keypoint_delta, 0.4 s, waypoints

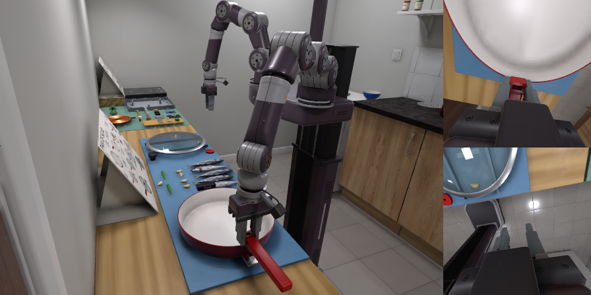R -56 405 1530, 0 100 0, -36 1 93, 35. L 77 489 580, -1 100 1, 90 0 43, 29. Base. Camera 577, 1 39 92, 100 -2 0

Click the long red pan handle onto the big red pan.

R500500500 L511510472490500489514500505 B500500500
